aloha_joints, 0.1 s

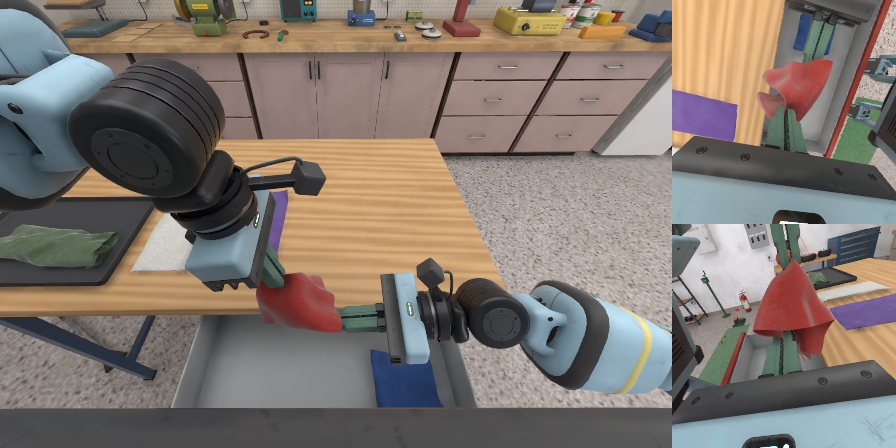R joints 63 51 -70 134 95 -21 -42, 312 2 982, 1 98 -19, 100 -1 2, 2. L joints 139 36 -101 130 108 -69 0, 341 79 1062, 3 -19 -98, -100 0 -3, 3. Torso joints 446. Base. Head 0 49. Camera 170 0 1356, 66 0 -75, 0 -100 0
[2.427, 0.631, -1.762, 2.273, 1.893, -1.211, 0.006, 0.03, 1.094, 0.892, -1.223, 2.335, 1.652, -0.371, -0.725, 0.02, 0.446, 0.000, 0.000, 0.000, -0.001, 0.849]

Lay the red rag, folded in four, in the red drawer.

[2.403, 0.653, -1.769, 2.286, 1.873, -1.189, -0.005, 0.06, 1.221, 0.917, -1.235, 2.388, 1.495, -0.475, -0.445, 0.00, 0.445, 0.000, 0.000, 0.000, -0.001, 0.849]
